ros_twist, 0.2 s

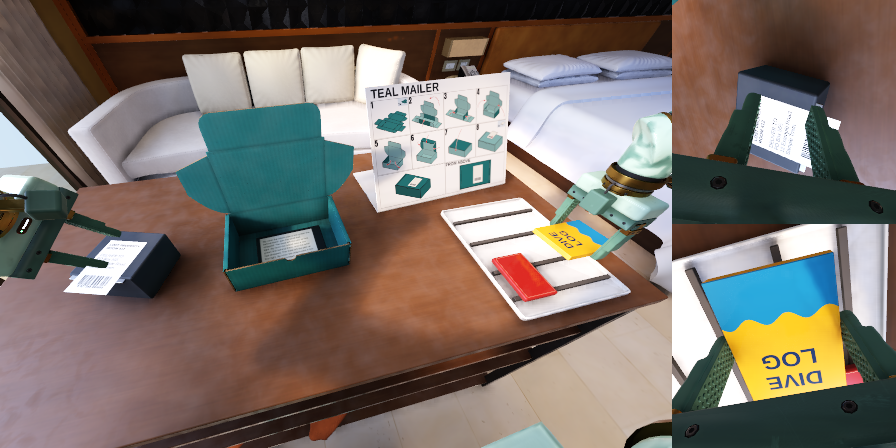R 381 -589 75, -5 1 -100, -100 6 5, 84. L 523 257 159, 37 -22 -90, -82 38 -42, 38. Base. Head -16 46. Camera 197 -22 453, 67 -19 -72, -27 -96 0

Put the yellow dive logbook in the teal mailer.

right_twist: {linear: {x: 0.000, y: 0.000, z: 0.002}, angular: {x: -0.01, y: -0.01, z: 0.00}}
right_gripper: {position: 0.074}
left_twist: {linear: {x: 0.000, y: 0.000, z: 0.000}, angular: {x: 0.00, y: 0.00, z: 0.00}}
left_gripper: {position: 0.038}
cmd_vel: {linear: {x: 0.000, y: 0.000}, angular: {z: 0.00}}
head: {pan: 0.00, tilt: 0.00}
